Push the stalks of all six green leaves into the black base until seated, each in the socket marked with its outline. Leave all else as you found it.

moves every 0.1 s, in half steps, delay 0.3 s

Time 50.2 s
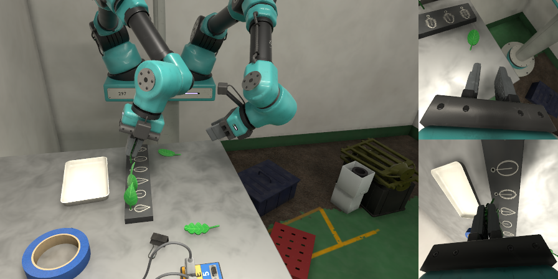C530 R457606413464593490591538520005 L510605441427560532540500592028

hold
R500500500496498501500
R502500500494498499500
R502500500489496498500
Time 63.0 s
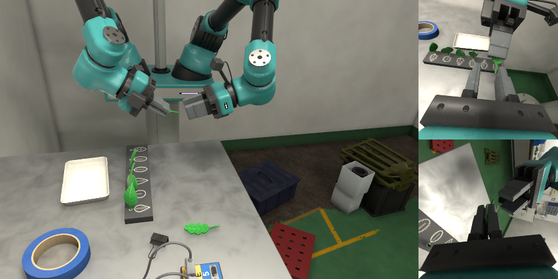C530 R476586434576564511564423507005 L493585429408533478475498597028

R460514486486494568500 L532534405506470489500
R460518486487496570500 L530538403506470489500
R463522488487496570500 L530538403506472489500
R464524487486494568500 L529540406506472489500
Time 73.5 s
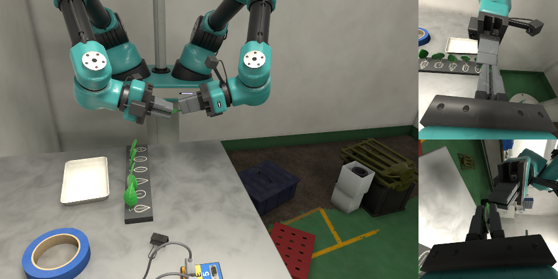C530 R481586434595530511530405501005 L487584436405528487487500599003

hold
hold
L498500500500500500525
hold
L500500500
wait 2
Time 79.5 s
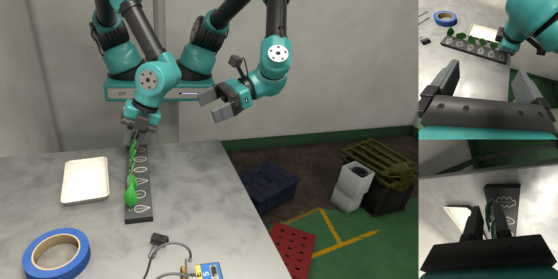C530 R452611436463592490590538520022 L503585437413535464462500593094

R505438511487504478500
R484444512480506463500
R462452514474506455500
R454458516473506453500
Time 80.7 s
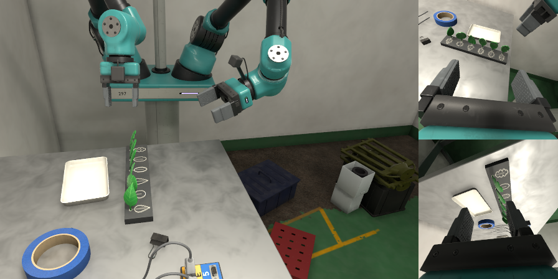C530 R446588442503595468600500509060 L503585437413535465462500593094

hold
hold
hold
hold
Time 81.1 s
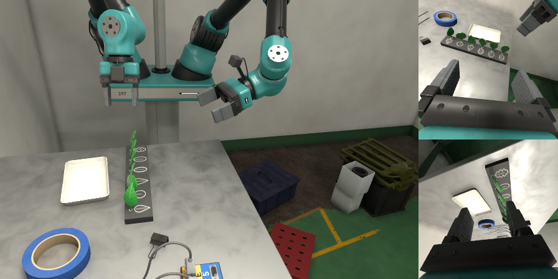C530 R446588442503595468600500509060 L503585437413535465462500593094

hold
hold
hold
hold
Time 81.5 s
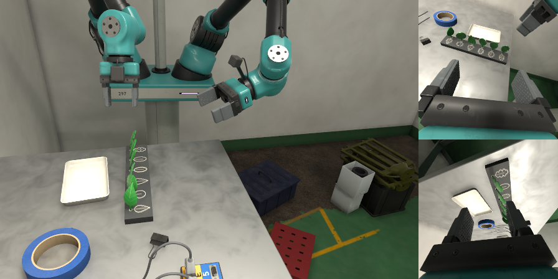C530 R446588442503595468600500509060 L503585437413535465462500593094

done
